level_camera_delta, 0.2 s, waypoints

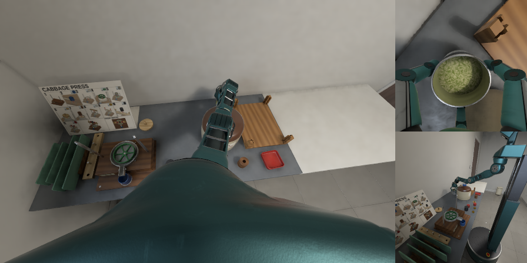R 168 686 593, 16 99 6, 39 0 -92, 94, tips 0 -56 153, 48 28 152, -47 27 152. Base. Camera 749, 0 87 50, 100 0 0

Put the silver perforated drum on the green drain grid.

R500480500501500500486t500522497i470482493m530482493 B500500500
